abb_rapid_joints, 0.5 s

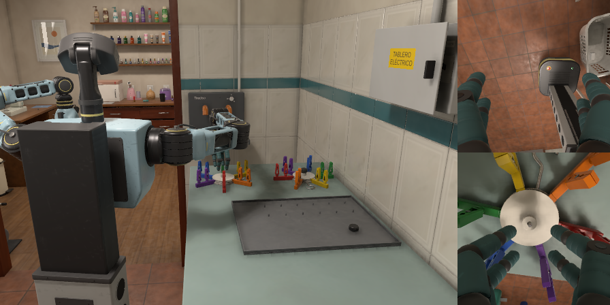R joints 85 40 -82 63 -95 93 1, 590 -298 79, -1 0 -100, -93 -38 1, 40, tips 19 -28 131, 19 28 131, -19 27 131, -19 -27 131. L joints 140 65 -120 114 114 -97 134, 407 284 225, 0 0 -100, 0 -100 0, 112, tips 19 66 131, 19 -66 131, -19 -66 131, -19 66 131. Torso joints 707. Base. Camera -914 -487 582, 95 10 -28, 10 -100 -1
T_ROB_R: MoveAbsJ [85.2,39.9,-82.3,63.2,-95.4,93.0,0.6], vmax, fine, tool0;
T_ROB_R: g_MoveTo 39.8;
T_ROB_R: Set_thumb [18.5,-28.1,130.8];
T_ROB_R: Set_index [18.6,27.9,131.0];
T_ROB_R: Set_middle [-18.6,27.0,131.0];
T_ROB_R: Set_ring [-18.6,-27.1,131.0];
T_ROB_L: MoveAbsJ [139.5,65.4,-120.4,113.6,113.6,-96.7,134.3], vmax, fine, tool0;
T_ROB_L: g_MoveTo 111.7;
T_ROB_L: Set_thumb [18.6,66.1,131.0];
T_ROB_L: Set_index [18.6,-66.1,131.0];
T_ROB_L: Set_middle [-18.6,-66.1,131.0];
T_ROB_L: Set_ring [-18.6,66.1,131.0];
Set_torso [707.0];
Set_base [0.0,0.0,0.0];

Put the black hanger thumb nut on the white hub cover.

T_ROB_R: MoveAbsJ [85.7,63.8,-79.6,85.4,-92.6,96.6,-0.6], vmax, fine, tool0;
T_ROB_R: g_MoveTo 43.2;
T_ROB_R: Set_thumb [18.5,-29.8,130.8];
T_ROB_R: Set_index [18.6,29.8,131.0];
T_ROB_R: Set_middle [-18.6,29.7,131.0];
T_ROB_R: Set_ring [-18.6,-29.7,131.0];
Set_base [0.2,0.0,0.0];
